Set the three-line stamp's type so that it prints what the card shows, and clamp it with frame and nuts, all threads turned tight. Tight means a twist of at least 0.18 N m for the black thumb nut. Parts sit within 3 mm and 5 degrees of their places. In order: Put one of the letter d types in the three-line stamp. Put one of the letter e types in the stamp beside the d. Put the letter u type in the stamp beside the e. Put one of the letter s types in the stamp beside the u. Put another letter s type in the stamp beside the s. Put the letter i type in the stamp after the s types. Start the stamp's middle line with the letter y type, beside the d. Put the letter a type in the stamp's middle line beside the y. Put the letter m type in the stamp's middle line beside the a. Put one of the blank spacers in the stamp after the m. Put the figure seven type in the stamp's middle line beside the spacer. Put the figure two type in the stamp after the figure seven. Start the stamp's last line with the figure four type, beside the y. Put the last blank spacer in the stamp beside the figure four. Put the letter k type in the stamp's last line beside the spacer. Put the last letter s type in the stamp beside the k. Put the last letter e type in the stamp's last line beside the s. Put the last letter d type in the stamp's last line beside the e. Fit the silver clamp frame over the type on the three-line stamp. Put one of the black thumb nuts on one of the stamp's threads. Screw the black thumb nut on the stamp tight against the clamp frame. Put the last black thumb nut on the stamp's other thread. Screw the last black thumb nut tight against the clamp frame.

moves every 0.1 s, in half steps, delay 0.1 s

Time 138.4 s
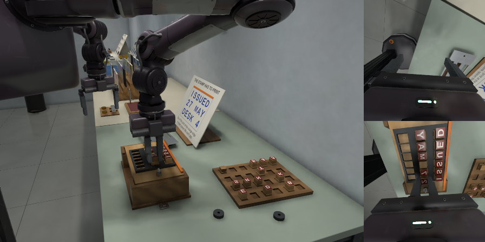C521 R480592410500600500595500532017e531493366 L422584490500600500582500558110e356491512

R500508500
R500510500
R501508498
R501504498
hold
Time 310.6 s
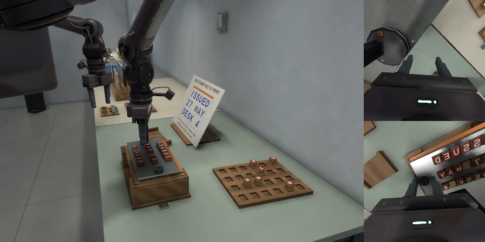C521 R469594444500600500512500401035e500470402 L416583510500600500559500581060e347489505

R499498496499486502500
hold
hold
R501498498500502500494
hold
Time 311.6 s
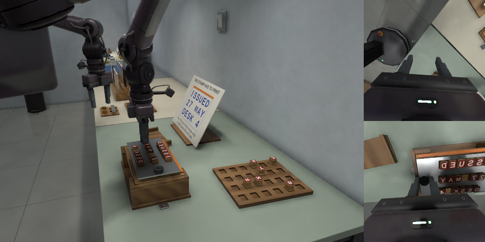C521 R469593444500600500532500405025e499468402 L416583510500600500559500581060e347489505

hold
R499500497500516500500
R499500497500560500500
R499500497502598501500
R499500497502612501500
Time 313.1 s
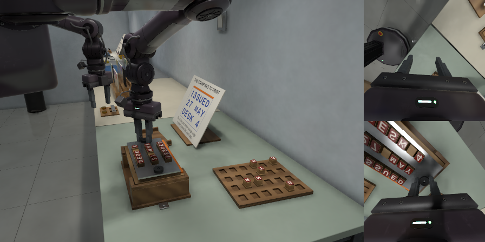C521 R469593444500600500416500554025e510490393 L416583510500600500559500581060e347489505

R499500497500612500500
R499500497500612500500
R499500497500604500500e499524497
R499500497500588500500e496500505
R499500497500574500500
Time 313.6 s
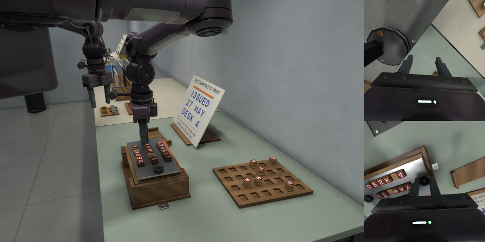C521 R469593444500600500502500600025e512497390 L416583510500600500559500581060e347489505

R499500497500566500500e497506503
R499500497500566500500
R499500497500566500500e496496507
R501500498500568500500
R501500496500568500500e501506498
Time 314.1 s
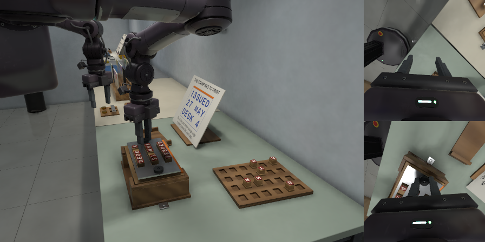C521 R468593444500600500561500579025e511497391 L416583510500600500559500581060e347489505

R501500496500566500504e500502500
R501500496500566500500e499492504
R499500496500568500500
R499500496500568500500e501506498
R499498497500568500500e499496502
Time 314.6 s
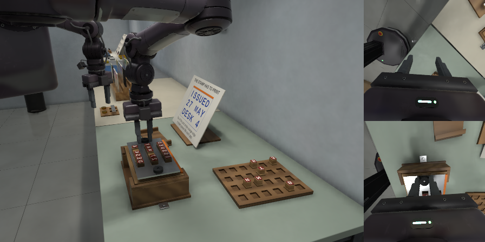C521 R469593444500600500596500528024e511497391 L416583510500600500559500581060e347489505

R499498497500568500500e499492504
R499498497500570500500
R499498497500570500504
R499500497500558500500
R499500497500532500500
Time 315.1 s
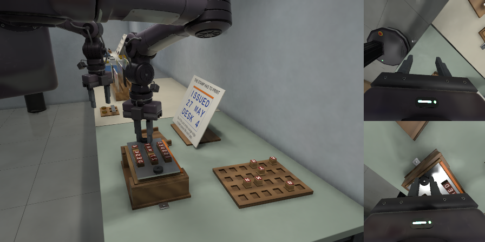C521 R469593444500600500594500466025e511498391 L416583510500600500559500581060e347489505

hold
R499500497499500502504
hold
hold
R499500497502500501500
hold
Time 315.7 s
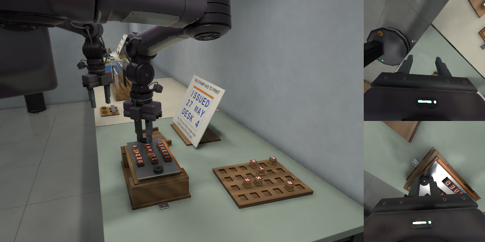C521 R469593444500600499591500458024e511499390 L416583510500600500559500581060e347489505

hold
R499500497500498500536
hold
hold
hold
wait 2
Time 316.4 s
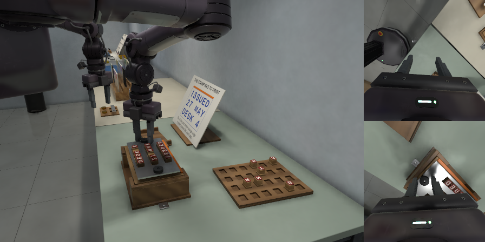C521 R468594444500600500591500459043e511499390 L416583510500600500559500581060e347489505

hold
hold
R501494498
R501482498
R501470498500498500500e501476503
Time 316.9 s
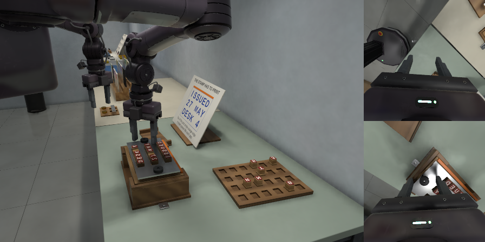C521 R469593444500600500591500459060e512499390 L416583510500600500559500581060e347489505

R499458496500490500500e501456504
R499452496500478500500e501448503
R501454498500464500500e499440504
R501458498500452500500e494438505
R501456498500446500500e493444502
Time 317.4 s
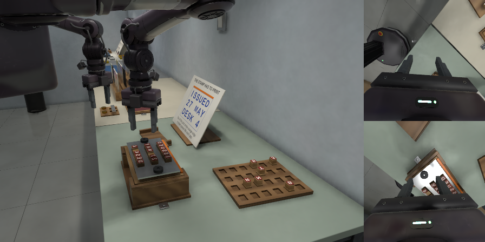C521 R469583444500600500597500474060e512487391 L416584510500600500559500581060e347489505

R499458497500448500500e492440500
R499462496500452500500e490444499
R501466496500458500500e493458496
R501472498500466500500
R501476498500476500500
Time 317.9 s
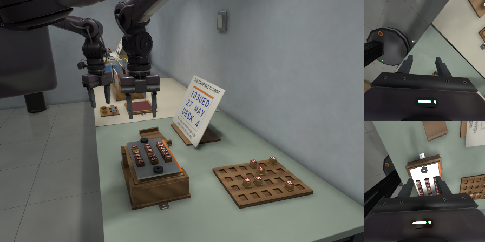C521 R469572444500600500598500522060e510472390 L416583510500600500559500581060e347489505

R499480497500484500500
R499484497500492500500
R499490497500496500500
hold
R501500496
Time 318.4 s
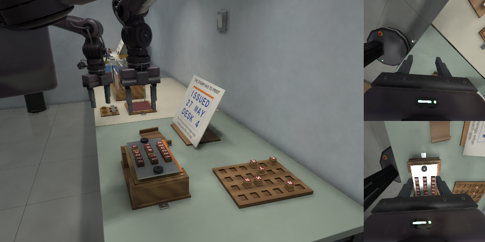C521 R468567444500600500594500535060e509469389 L416583510500600500559500581060e347489505

hold
hold
hold
hold
hold
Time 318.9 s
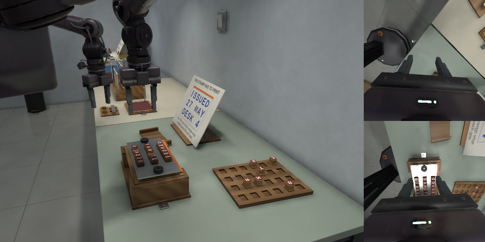C521 R469567444500600500594500535060e509469389 L416583510500600500559500581060e347489505

hold
hold
hold
hold
hold
